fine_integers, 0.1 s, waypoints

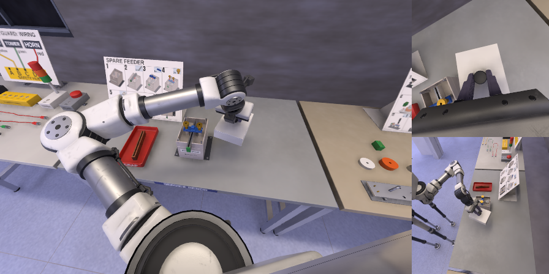R 645 -219 200, 42 -34 -84, -62 -78 1, 27. Base. Camera 246 -17 584, 64 -14 -75, -22 -98 0
64472,-21885,20005,26836,-9329,7910,2664,0,0,0

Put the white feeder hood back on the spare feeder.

66767,-14942,22352,27894,-7220,8215,1737,-23,-14,0
